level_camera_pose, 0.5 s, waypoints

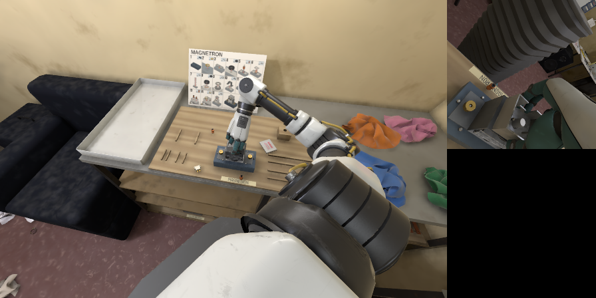R 51 545 427, -21 98 4, -19 0 -98, 47, tips 13 15 124, 23 76 125, 6 76 124, -10 43 56, -22 42 51. Base. Head -41 53. Camera 677, 0 80 60, 100 0 0
R513636357479598504481500402047t500500500i500500500m500500500r500500500l500500500 B500500500 E500500

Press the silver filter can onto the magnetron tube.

R513635357479598504481500402032t509558472i498469491m499471489r500499499
